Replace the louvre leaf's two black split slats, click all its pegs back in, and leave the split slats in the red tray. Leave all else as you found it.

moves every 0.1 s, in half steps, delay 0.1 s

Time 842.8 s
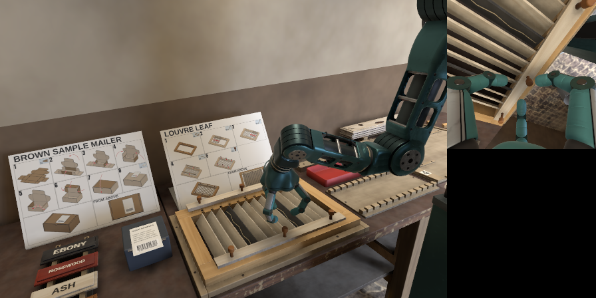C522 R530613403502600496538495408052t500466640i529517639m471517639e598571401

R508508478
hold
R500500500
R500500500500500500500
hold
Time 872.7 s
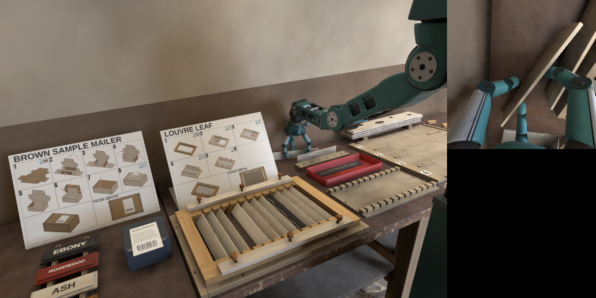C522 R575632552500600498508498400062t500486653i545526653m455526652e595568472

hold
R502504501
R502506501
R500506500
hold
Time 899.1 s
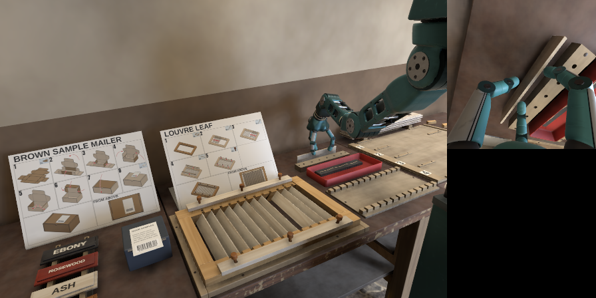C522 R602629548503600494537493408063t500486653i545526653m455526652e611575470

R500514500
hold
hold
hold
R500500500t500521490i495497500m505497501
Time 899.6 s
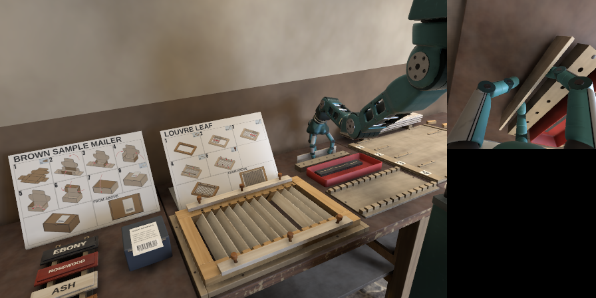C522 R602632548503600494538493408063t500486653i545526653m455526652e611575469

Rt500523487
Rt500521486m504498500
Rt500511491
Rt500513490i497498499m502499499
Rt500517482i496497499m503498499
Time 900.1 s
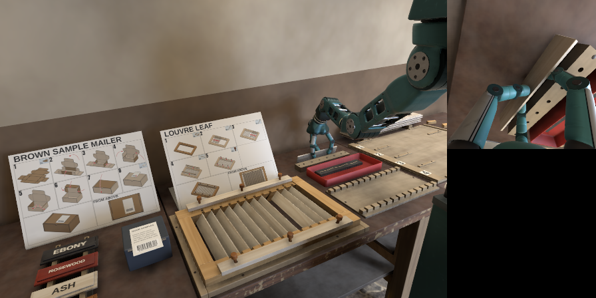C522 R602633548503600494537493408053t500508642i542524653m459524653e611575469

Rt500516487i494497499m505497500
Rt500515488i492496499m506496500
Rt500514489i491495499m508495500
Rt500512491i489494499m510494499
hold
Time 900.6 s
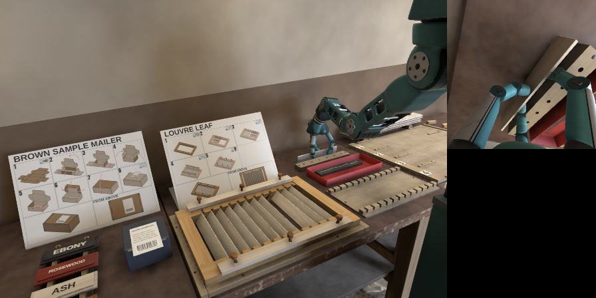C522 R602632548503600494537493408054t500508642i542524653m458524653e611575469

hold
R500496500
R500490500
R500480500
R500470500
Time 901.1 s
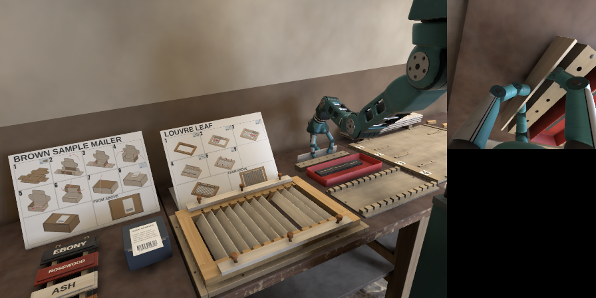C522 R602631548502600494537493408053t500509643i541524653m458524653e611575469

R500458497
R502452491500498500500
R502444473497492503500
R504440451498486506500
R506442427497478510500
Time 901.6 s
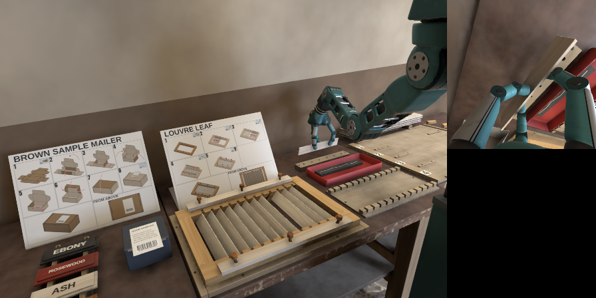C522 R602619544501600494541494409053t500508643i541524653m459524653e612576468

R509448408495472512500
R506458399497468513500
R503470393497466513500
R497486388498464514500
R494496386499462517500
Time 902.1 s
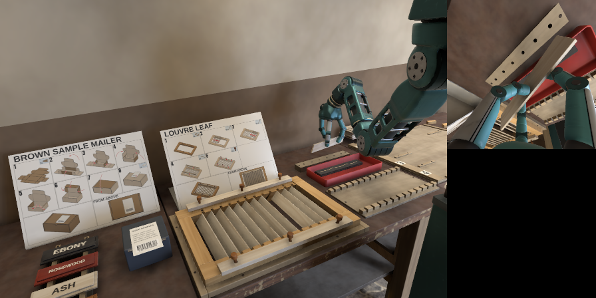C522 R603608520493599493563499423053t500508643i541524653m459524653e617587458

R488502386500462518500
R482504387500462518500
R469504391503462518500
R458506395505462519500
R448506400505462519500
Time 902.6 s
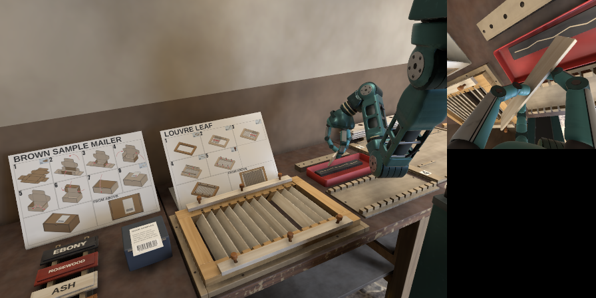C522 R598608492481598492584512448053t500509643i541524653m458524653e619598440

R441504402505462522500
R435502407506460521500
R426500410507460519500
R418498417506458518500
R412498424504458517500
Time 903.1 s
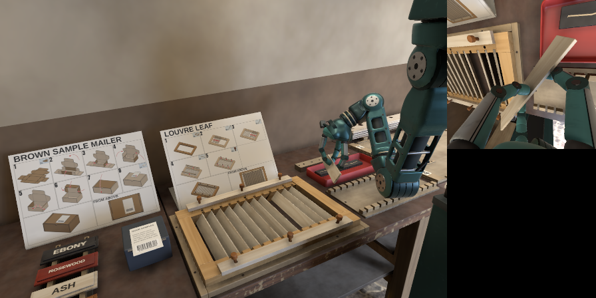C522 R581609467468594490593529480053t500508643i541524653m459524653e616604422

R410500430506458515500
R410504433507460516500
R409516437507462516500
R410530443507466516500
R413540451507470516500
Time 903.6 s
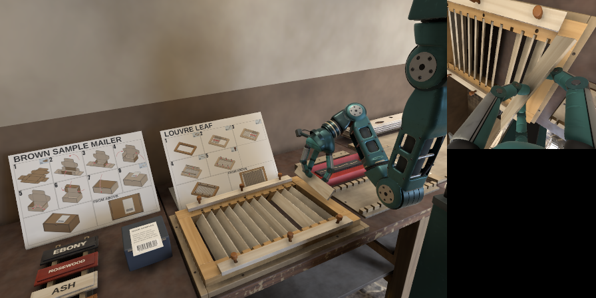C522 R558610450462591484590541516053t500508643i541524653m459524653e613605413

R421544458507474516500
R437536469505482512500
R458526478504488508500
R479514491
R493506496
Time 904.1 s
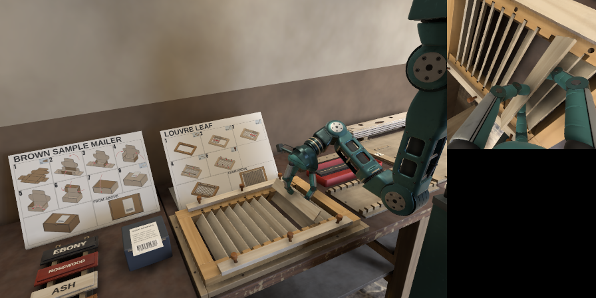C522 R543619441456588481581547533053t500509643i541524653m459524653e613606408

hold
R500500500502500501500
hold
hold
hold
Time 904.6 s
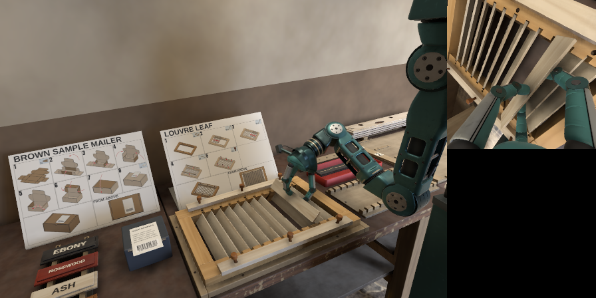C522 R542619441456588482581548534052t500508643i541524653m459524653e613606407

R501504498
R500508497502502501500
R498510496
R497510495
R495508496
R496508499
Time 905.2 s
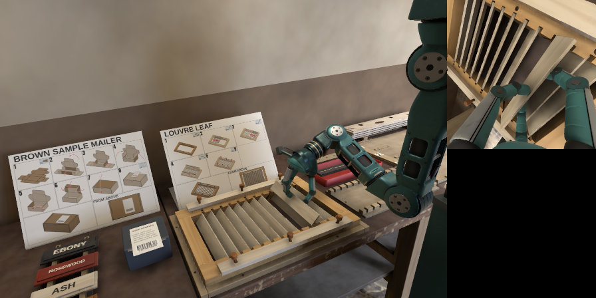C522 R542621441455588483581548533053t500508643i541524653m459524653e614606405

R499508502
R502508501
R502506501
hold
R500504503
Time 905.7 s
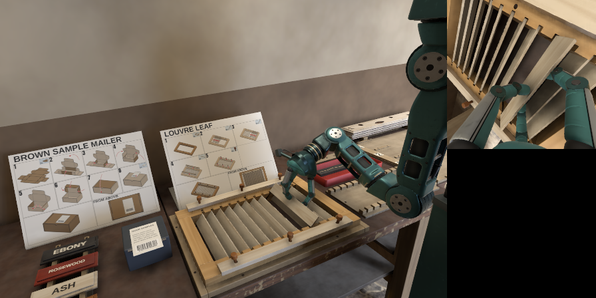C522 R542623441455588483581548533053t500508643i541524653m459524653e615606405

R499504504
R497504503
R497502503
R497504503
hold
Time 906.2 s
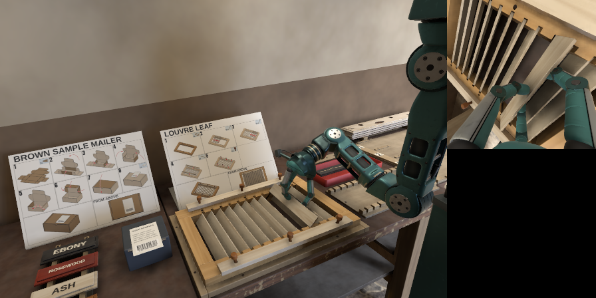C522 R541623441455587482581548533052t500508643i541524653m459524653e614606405

R497506500
R494508498
R493510496
R493510496
R493508496
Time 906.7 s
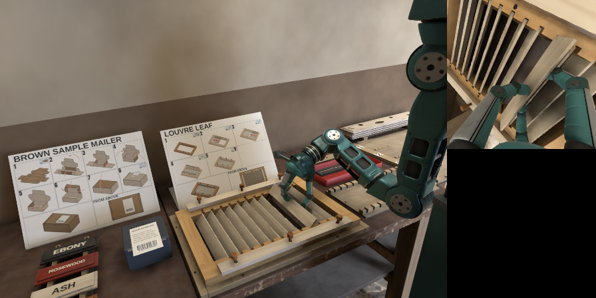C522 R540624441455588483581548533052t500508643i541524653m459524653e615606405

R493508496
hold
hold
hold
R496504499
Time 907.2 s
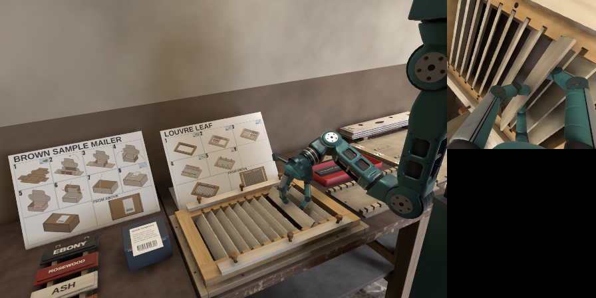C522 R539626440455588483581548533053t500508643i541524653m459524653e615606405

R491510498
R487516494
R485518493
R487516494
R490512497
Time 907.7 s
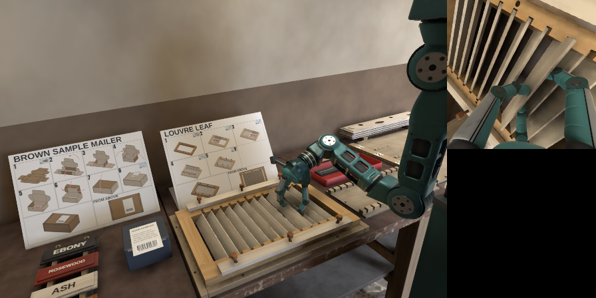C522 R536629439455588483581548533052t500508643i541524653m459524653e615606404

R494506498
hold
R500500500
hold
Rt500493506i504503500m496503500
Rt500474515i508504500m492504500
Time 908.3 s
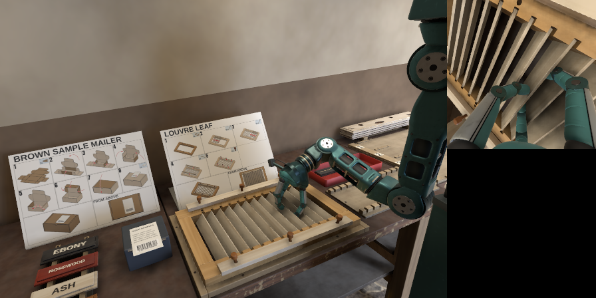C522 R535630438455588483581548533053t500508644i541524653m459524653e615606404

Rt500477512i510506499m490506499
Rt500482506i509505498m490506498
Rt500486504
Rt500485505i503502499m495503499
Rt500477508i498499500m499501500
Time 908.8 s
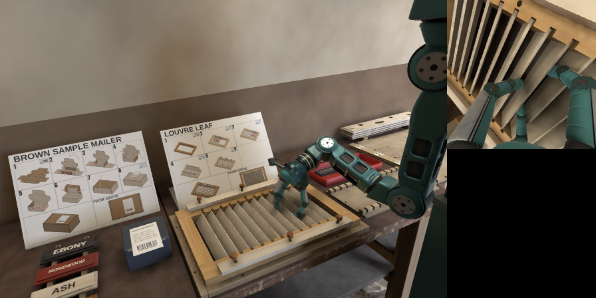C522 R535630439455588483581548533063t500494651i549529652m451528652e615606405

hold
R498506499500498500500
Rt500497503i495497501m505497501
Rt500499502i492496502m507496501
Rt500500502i492495502m508495501
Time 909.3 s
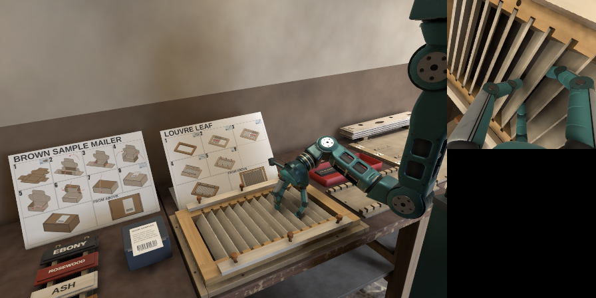C522 R535630439455588483581548533058t500494652i545526653m455526653e615606405

Rt500497503i496498501
R498502499t500492504i499500499m502499500
R502496501t500486506i503502498m497502500
R507490504t500480507i506504497m493504499
R518478507500500500500t500478507i508505497m490506498
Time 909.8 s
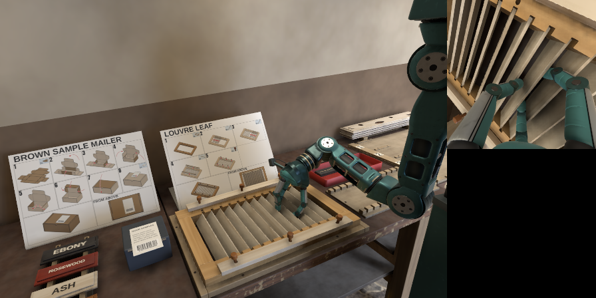C522 R536630439455588483581548534051t500494653i542524653m460523653e615606405

R525470510t500477506i510506498m490506498
R528470510t500486503i506503500m490506498
R524474509t500505499i498499502
R513486506t500513498i494496504m499501501
R506496502t500513497i493496502m505497502
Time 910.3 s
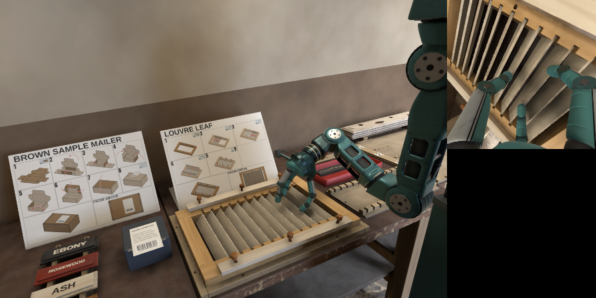C522 R541623441455588483581548533078t500475660i549528652m449530651e615606405

Rt500513495i496498500
Rt500511494i499500499m505497500
Rt500509495
Rt500505497
R502490501
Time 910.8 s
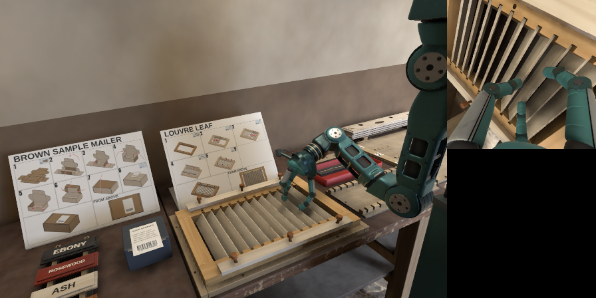C522 R542623441455588483581548534057t500493652i544526653m455526652e614606405

R502474501t500501499
R503464503t500501499
R503464503
R502474501
hold
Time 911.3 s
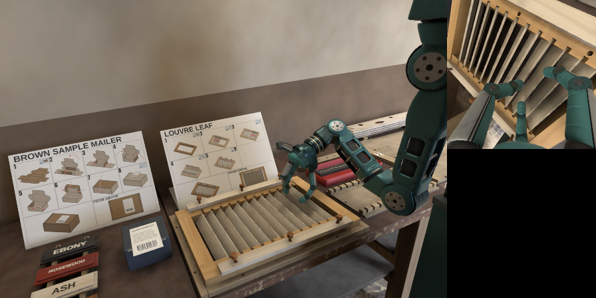C522 R542616442455588483581548534056t500496651i545526653m455526652e613606408

hold
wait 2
R502492501e501492498
R502482501e501480498
R500468500e501468498
R501458498e501460498
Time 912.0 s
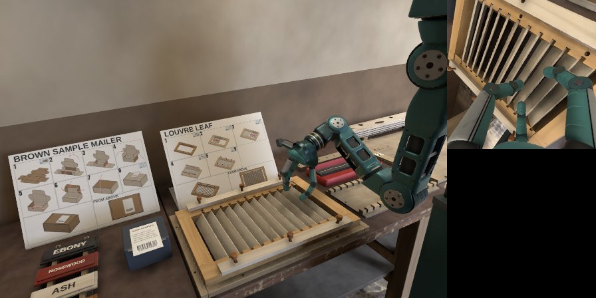C522 R542613442455588483581548534056t500496650i545526653m455526652e612604409

R500448500e499456502
R500444500e496454505
R500450500e499456502
R500456500e500456500
R500458500e501456498
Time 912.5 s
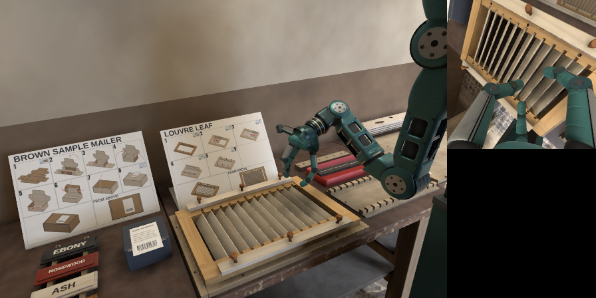C522 R542601442455588483581548534056t500496650i545526653m455526652e612593409

R500456500e500456500
R500454500e500456500
R500454500e500456500
R500456500e500456500
R500458500e501458498
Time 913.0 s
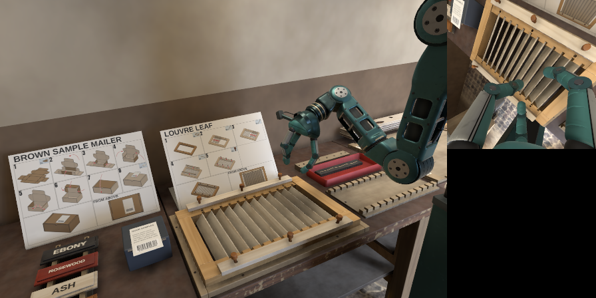C522 R542589442455588483581548534056t500496650i545526653m455526652e612581409

R500458500e501458498
R500458500e501456498
R500458500e501456498
R500456500e500456500
R500458500e501458498
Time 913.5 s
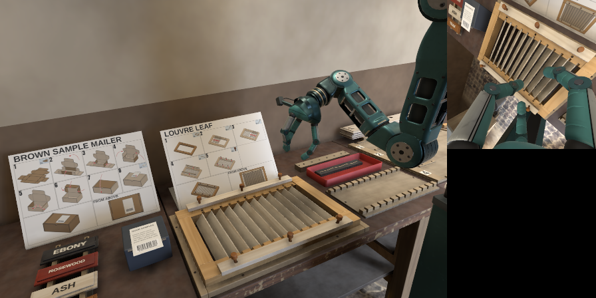C522 R542578442455588483581548534056t500496650i545526653m455526652e612570409

R500462500e503458497
R500472500e504458493
R500482500e504474495
hold
hold
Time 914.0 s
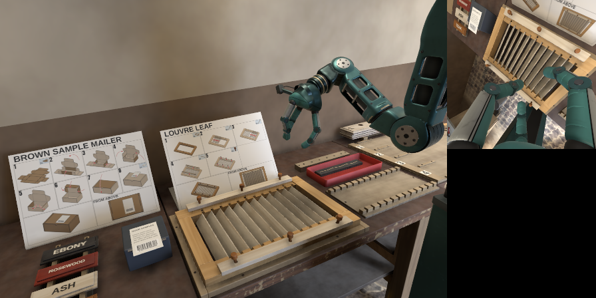C522 R542570442455588483581548534056t500496650i545526653m455526652e613560408

hold
hold
hold
R494506513510498500500t500478501i496498500m504497500
R486514530522496502500t500471493i491495495m509495496
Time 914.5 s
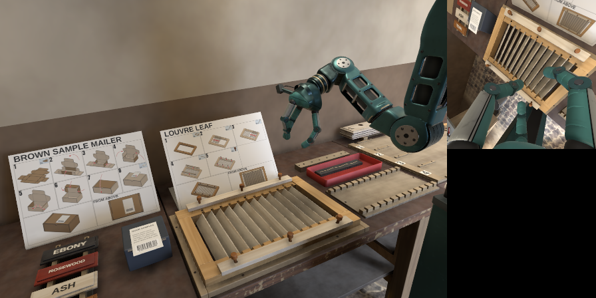C522 R542570442455588483581548534056t500495651i545526653m455526652e613560408

R477522553540490505500t500476488i490494493m510494493
R467528574557484503500i492495491m507496493
R457530589571476502500t500495496i495497493m505497493
R452526593580472501500t500498499i496498493m504498493
R447518591587464499500m503498495
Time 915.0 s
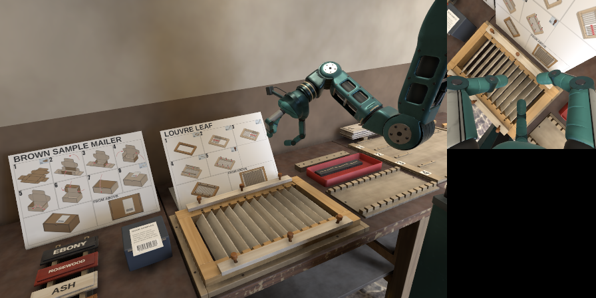C522 R534576460453586517573527563055t500466640i531518642m468518643e610560412

R444512583589460496500t500501502i498499499m502499499
R440504572590452494500t500505501i492495497m508495497
R436500558589448490500t500500499i500500499m500500499
R433496543587444489500t500498499i502501500
R431498526584440487500t500497499
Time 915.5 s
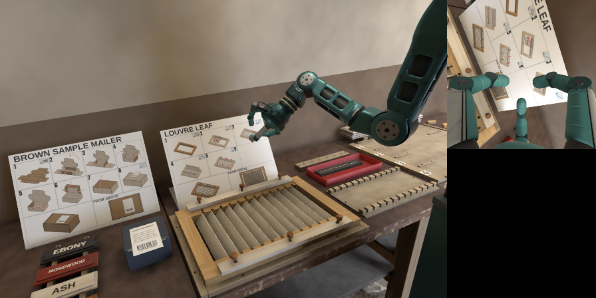C522 R518578480440559555541463584047t500467640i527515638m473516638e603558417

R433500509579436483500
R431502495579434480500
R434510482576432477500
R438516472572430476500
R447524461567428473500
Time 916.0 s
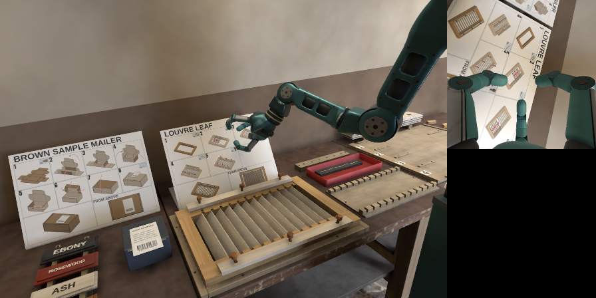C522 R500578480417533544489412546052t500465639i529517639m470517639e596557420

R452532455566424471500
R461540450562424469500
R471544447561424467500
R483550449559422463500
R491556451556420461500
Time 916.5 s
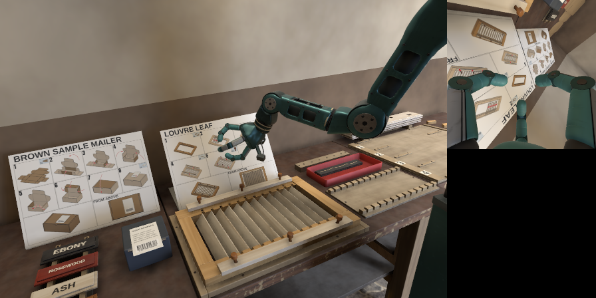C522 R490588467410543504457414472052t500465639i529517639m470517639e589554422

R503558456554422459500
R514560462553422458500
R524556471550420456500
R531552479548420454500
R536548488548422452500
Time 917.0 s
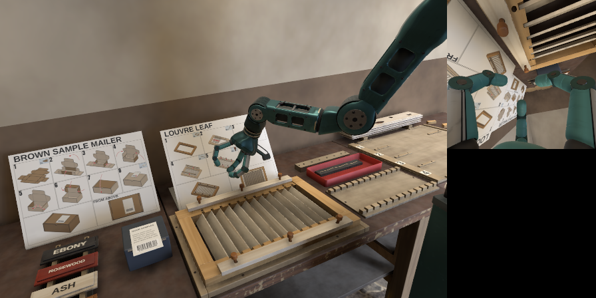C522 R493604456441578477476456414052t500465639i529517639m470517639e582551423

R541542498547422450500
R542530509544426451500
R540522515538432454500
R528512516531448463500
R518504513519466474500
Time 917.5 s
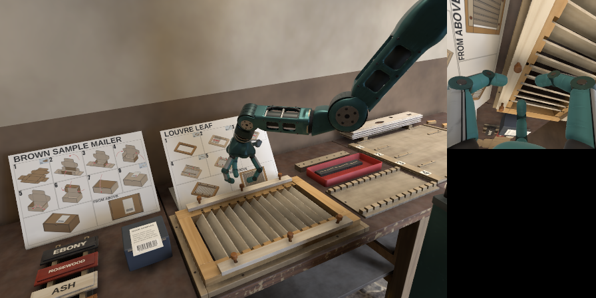C522 R504614458492599490528492404052t500465639i529517639m470517639e575548421

R509500508510484488500
R505500504504494495500
hold
hold
hold
R500510497
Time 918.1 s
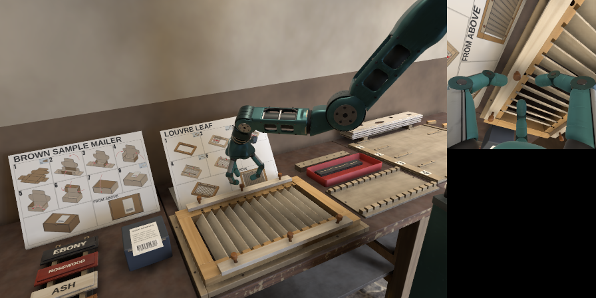C522 R507614459502600496538496408052t500465639i529517639m470517639e573547421

R501522498
R501536498
R501544498499500502500
R503546497
R501540498
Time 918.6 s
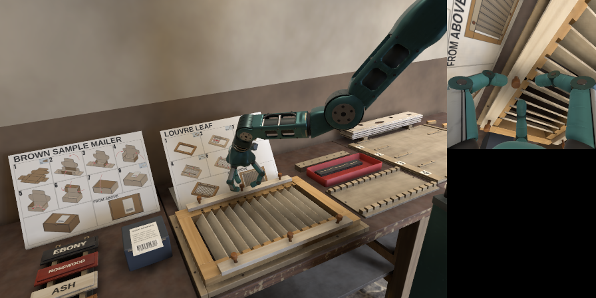C522 R507622459502600495538495408052t500465639i529517639m470517639e572546421

R501530498500500500500
R500520500
R500514500
R500508500
R500504500
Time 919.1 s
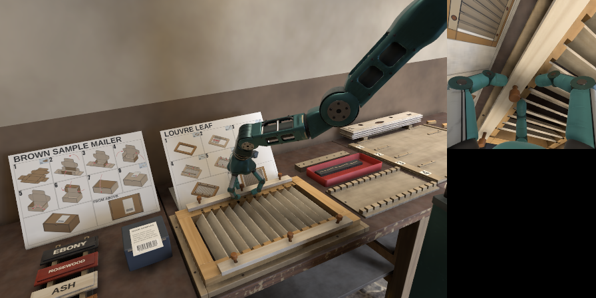C522 R507628459502600495538495408052t500465639i529517639m470517639e569545422

hold
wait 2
Rt500507497i496498497m505497497
hold
Rt500505498i496498498m504498498
Rt500496501i496497500m504497500
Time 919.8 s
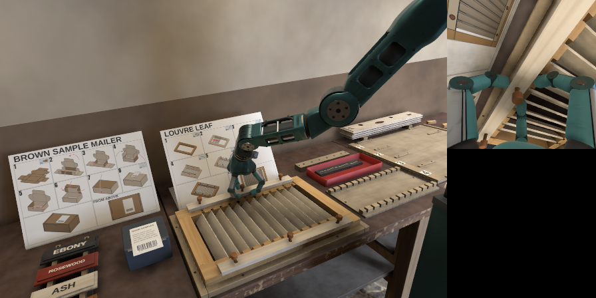C522 R507628459502600495538495408045t500470637i527515637m474515637e569544422

Rt500498501i497498499m503498499
Rt500504499i493496496m507496496
Rt500511494i488493493m512493493
Rt500510493i488493493
Rt500512494i489494495m511494495
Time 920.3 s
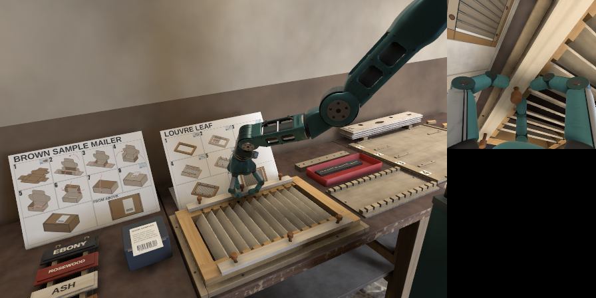C522 R507628459502600495538495408036t500469638i521512634m480512634e569544422

Rt500513494
hold
hold
R500496500
R500490500
